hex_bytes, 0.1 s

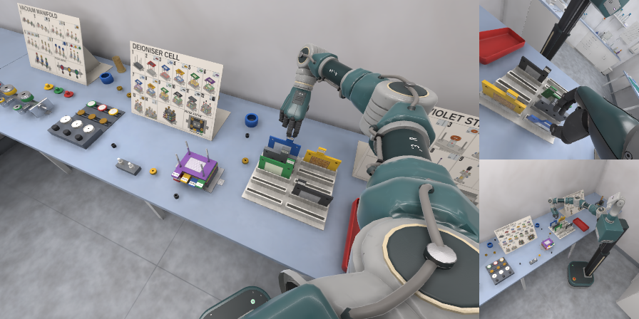R 184 556 509, 0 100 0, -42 0 -91, 23, tips 15 28 125, 24 65 126, 7 66 125, -10 40 66, -22 39 60. Base. Head -27 55. Camera 718, 0 82 57, 100 0 0

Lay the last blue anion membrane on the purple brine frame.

7E280287F800800800C1E800800800800800800800800800800800800800800800800800800800800
